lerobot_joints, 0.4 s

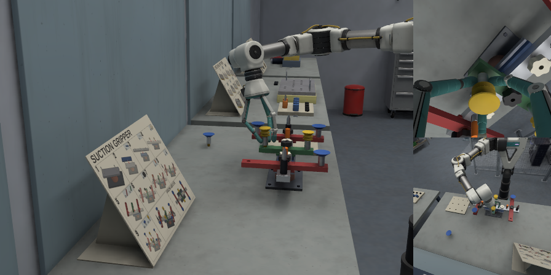R joints 85 33 -93 75 -77 86 33, 542 -80 146, -22 17 -96, -97 -14 20, 41, tips 0 -15 200, 13 10 202, -42 25 200. Torso joints 444. Base. Camera 455 1519 603, 17 -95 -27, -98 -18 0
{"j1.pos": 85.3, "j2.pos": 33.5, "j3.pos": -92.8, "j4.pos": 75.1, "j5.pos": -76.9, "j6.pos": 86.5, "j7.pos": 33.4, "grip.pos": 23, "thumb_x.pos": 0.0, "thumb_y.pos": -14.8, "thumb_z.pos": 199.6, "index_x.pos": 13.1, "index_y.pos": 10.5, "index_z.pos": 201.7, "middle_x.pos": -42.2, "middle_y.pos": 24.5, "middle_z.pos": 199.6, "t1.pos": 443.8, "forward.pos": 0.0, "left.pos": 0.0, "turn_left.pos": 0.0}

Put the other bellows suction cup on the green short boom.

{"j1.pos": 85.2, "j2.pos": 33.4, "j3.pos": -92.8, "j4.pos": 75.1, "j5.pos": -76.9, "j6.pos": 86.5, "j7.pos": 33.4, "grip.pos": 26, "thumb_x.pos": 0.0, "thumb_y.pos": -16.4, "thumb_z.pos": 199.3, "index_x.pos": 15.7, "index_y.pos": 11.8, "index_z.pos": 201.7, "middle_x.pos": -44.8, "middle_y.pos": 26.1, "middle_z.pos": 199.6, "t1.pos": 443.8, "forward.pos": 0.0, "left.pos": 0.0, "turn_left.pos": 0.0}
